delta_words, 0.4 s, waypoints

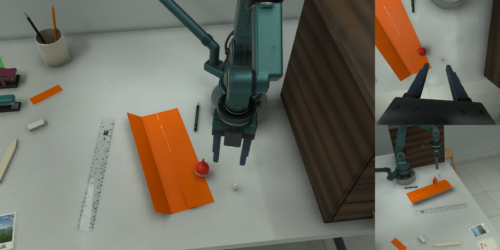R 83 692 464, 0 100 1, 99 0 -14, 45. Camera 799, -1 78 62, 100 1 0

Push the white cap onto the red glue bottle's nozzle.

R right 20 down 60 near 15 ccw 6
